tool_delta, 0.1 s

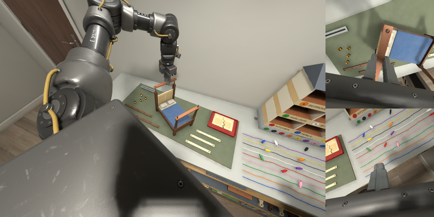R 538 436 -1, 37 82 44, 76 1 -65, 0. L 26 470 562, 0 100 0, 52 0 -85, 15. Base. Head 46 53. Camera 1531, 0 80 60, 100 0 0

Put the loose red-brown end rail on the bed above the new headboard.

R500500500500500500501 L499500514500500500485 B500500500
